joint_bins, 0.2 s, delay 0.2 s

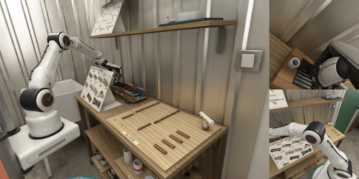R joints -20 35 80 -64 58 52, 778 122 109, 0 -22 -98, 91 -40 9, 0, tips 22 58 176, 23 77 178, 9 64 89, -14 61 79, -31 59 72. Torso joints 478. Base. Camera -213 -814 483, 75 57 -33, 58 -81 -7

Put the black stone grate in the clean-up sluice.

133 123 137 136 111 138 0 128 128 128 128 128 128 128 128 128 128 128 128 128 128 128 128 128 128 128
